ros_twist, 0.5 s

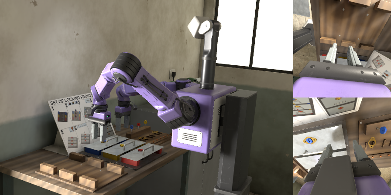R 588 -174 92, 1 1 -100, -5 -100 -1, 67. L 450 240 158, 0 0 -100, 100 -5 0, 36. Base. Camera -502 1572 667, 47 -86 -19, -87 -48 6

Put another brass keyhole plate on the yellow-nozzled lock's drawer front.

right_twist: {linear: {x: -0.056, y: -0.261, z: 0.008}, angular: {x: -0.01, y: 0.00, z: -0.02}}
right_gripper: {position: 0.067}
left_twist: {linear: {x: 0.000, y: 0.000, z: 0.000}, angular: {x: 0.00, y: 0.00, z: 0.00}}
left_gripper: {position: 0.036}
cmd_vel: {linear: {x: 0.000, y: 0.000}, angular: {z: 0.000}}
